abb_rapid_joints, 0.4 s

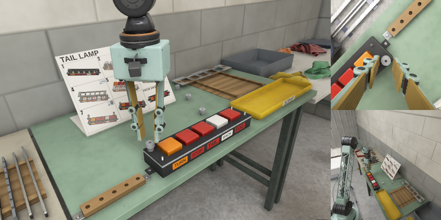R joints -9 31 103 0 46 102, 767 118 105, 0 0 -100, 100 -6 0, 35. Torso joints 25. Base. Camera 606 619 444, 19 -86 -46, -98 -19 -5
MoveAbsJ [-9.1,31.0,102.5,0.0,46.3,102.3], vmax, fine, tool0;
g_MoveTo 34.5;
Set_torso [25.3];
Set_base [0.0,0.0,0.0];

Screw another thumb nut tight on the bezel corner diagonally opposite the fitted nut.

MoveAbsJ [-7.3,27.0,99.1,0.0,53.8,100.5], vmax, fine, tool0;
